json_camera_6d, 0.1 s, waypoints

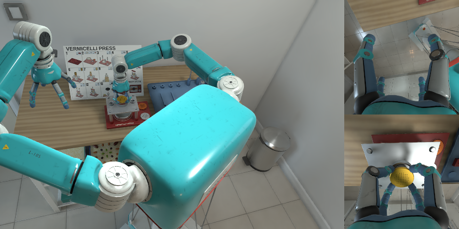R -261 -83 1177, -11 67 73, 85 44 -27, 47, tips 0 -29 123, 30 0 123, 0 31 123, -30 0 123. L -401 -69 770, -11 67 73, 67 -49 56, 126, tips 0 73 123, 73 0 123, 0 -73 123, -73 0 123. Base. Camera 973, 12 -67 -73
{"right": {"position": [-0.261, -0.083, 1.177], "rotation": [0.510, -0.595, 0.622, 0.853, 0.444, -0.275], "gripper": 0.047, "thumb": [0.000, -0.029, 0.123], "index": [0.030, 0.000, 0.123], "middle": [0.000, 0.031, 0.123], "ring": [-0.030, 0.000, 0.123]}, "left": {"position": [-0.401, -0.069, 0.770], "rotation": [-0.735, -0.553, 0.393, 0.669, -0.492, 0.557], "gripper": 0.126, "thumb": [0.000, 0.073, 0.123], "index": [0.073, 0.000, 0.123], "middle": [0.000, -0.073, 0.123], "ring": [-0.073, 0.000, 0.123]}, "base": [0.000, 0.000, 0.000]}

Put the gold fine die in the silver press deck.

{"right": {"position": [-0.262, -0.080, 1.181], "rotation": [0.520, -0.589, 0.619, 0.847, 0.451, -0.282], "gripper": 0.033, "thumb": [0.000, -0.021, 0.120], "index": [0.018, 0.000, 0.119], "middle": [0.000, 0.017, 0.119], "ring": [-0.016, 0.000, 0.119]}, "left": {"position": [-0.401, -0.069, 0.770], "rotation": [-0.734, -0.553, 0.393, 0.669, -0.492, 0.557], "gripper": 0.126, "thumb": [0.000, 0.073, 0.123], "index": [0.073, 0.000, 0.123], "middle": [0.000, -0.073, 0.123], "ring": [-0.073, 0.000, 0.123]}, "base": [0.001, 0.000, 0.000]}
